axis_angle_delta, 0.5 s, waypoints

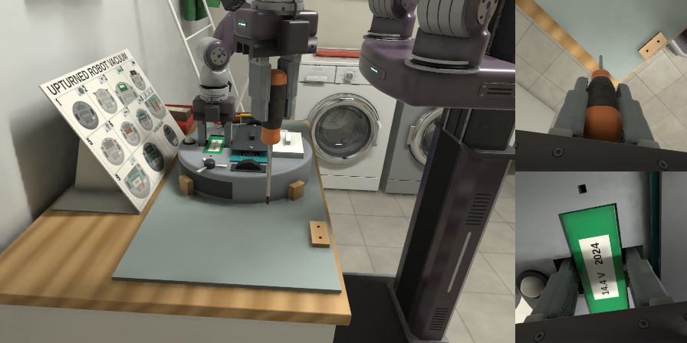R 513 78 72, 0 1 -100, -100 1 0, 51. L 381 432 286, 0 0 -100, -83 -56 0, 30. Base. Camera 386 914 436, 2 -89 -46, -100 -4 3

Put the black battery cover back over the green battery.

right position: -5.4 -1.3 7.5; rotation: -0.93 -0.35 -0.13 0.2
left position: 0.0 0.0 0.0; rotation: 1.00 -0.07 0.00 0.1; gripper: 2.1
